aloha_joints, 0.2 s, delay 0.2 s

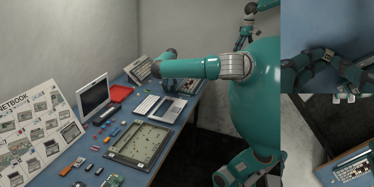R joints 18 141 22 134 -40 68 140, 290 -231 263, 0 0 -100, 0 100 0, 126, tips 0 -75 146, 12 74 147, -12 74 147. L joints 84 45 -65 87 -103 88 -38, 529 130 17, 0 1 -100, -11 -99 -1, 7, tips 0 14 145, 12 -12 147, -12 -9 147. Torso joints 440. Base. Camera -483 1072 710, 72 -51 -46, -58 -81 -2
[1.464, 0.790, -1.132, 1.522, -1.801, 1.542, -0.667, 0.06, 0.000, 0.014, 0.145, 0.012, -0.012, 0.147, -0.012, -0.009, 0.147, 0.315, 2.462, 0.387, 2.340, -0.701, 1.190, 2.444, 1.00, 0.000, -0.075, 0.146, 0.012, 0.074, 0.147, -0.012, 0.074, 0.147, 0.440, 0.000, 0.000, 0.000]

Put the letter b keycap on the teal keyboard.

[1.472, 0.795, -1.124, 1.532, -1.793, 1.557, -0.628, 0.03, 0.000, 0.013, 0.145, 0.012, -0.010, 0.146, -0.012, -0.007, 0.145, 0.318, 2.462, 0.387, 2.341, -0.700, 1.191, 2.445, 1.00, 0.000, -0.075, 0.146, 0.012, 0.074, 0.147, -0.012, 0.074, 0.147, 0.440, 0.000, 0.000, 0.000]
